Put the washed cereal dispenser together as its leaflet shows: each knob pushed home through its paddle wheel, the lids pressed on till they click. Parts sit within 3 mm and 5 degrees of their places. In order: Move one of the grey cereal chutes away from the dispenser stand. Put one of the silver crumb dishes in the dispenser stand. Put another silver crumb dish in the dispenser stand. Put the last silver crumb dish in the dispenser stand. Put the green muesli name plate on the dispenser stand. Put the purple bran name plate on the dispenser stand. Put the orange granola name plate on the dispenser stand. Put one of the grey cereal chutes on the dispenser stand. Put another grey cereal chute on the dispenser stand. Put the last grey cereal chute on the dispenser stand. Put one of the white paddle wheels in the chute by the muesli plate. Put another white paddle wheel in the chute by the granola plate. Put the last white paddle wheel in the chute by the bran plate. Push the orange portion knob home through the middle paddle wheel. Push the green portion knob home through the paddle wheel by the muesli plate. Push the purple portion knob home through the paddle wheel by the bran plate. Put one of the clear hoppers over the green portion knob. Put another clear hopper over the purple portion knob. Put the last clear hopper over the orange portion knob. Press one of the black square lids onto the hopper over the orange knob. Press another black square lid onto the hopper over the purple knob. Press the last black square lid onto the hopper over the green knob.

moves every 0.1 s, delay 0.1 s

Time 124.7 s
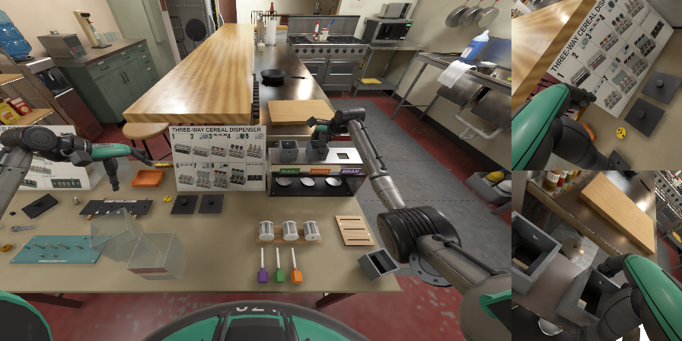C546 R563608389499600498499502600076t515501624i524592625m507592625r490541566l478539560e575577283 L402596340500600500458500409096t515512623i521394624m504394625r487393622l472396602e387576241 E500545

R503463488501499500500
R506472474500498500500t500499500
R510485459500497500500
R512494450500496500500e519523466
R512501445499496500500
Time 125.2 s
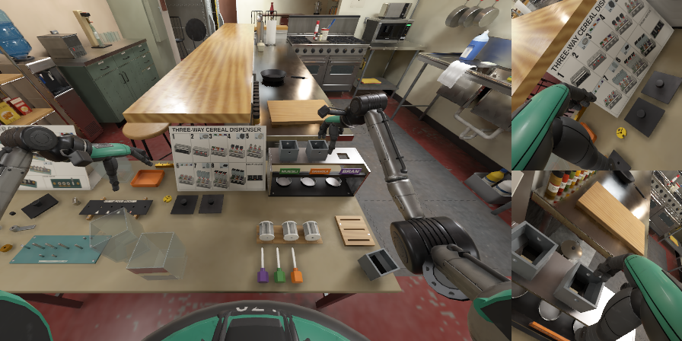C546 R566595377499600499496500600080t515499624i524594625m507594625r490541566l478539560e580579279 L402597340500600500458500409096t515512623i521394624m504394625r487393622l472396602e387576241 E500545

R513502445499496500500
R513505446499496500500
R515508447499496501500
R516513448498495501500
R518517449498495500500
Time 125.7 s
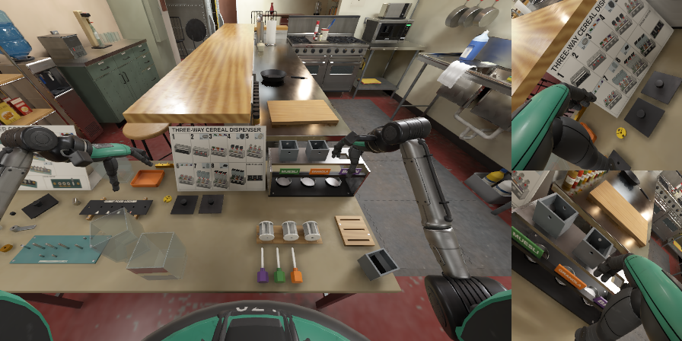C546 R573597350499600500490500600080t515499624i524594625m507594625r490541566l478539560e590589257 L402597340500600500458500409096t515512623i521394624m504394625r487393622l472396602e387576241 E500545

R519520451499496500500
R520523452499496500500e503507444
R520525453499496500500
R520526454499496500500
R520525454499496500500
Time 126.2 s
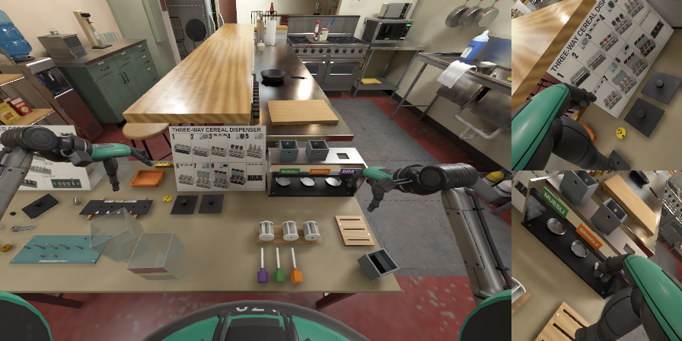C546 R583608325499600500483500599080t515499624i524594625m507594625r490541566l478539560e594593229 L402597340500600500458500409096t515512623i521394624m504394625r487393622l472396602e387576241 E500545

R520525454500496500500
R521525455500496500500
R521525455499496500500
R521525455499496500500
R519526458500496500500e480489463
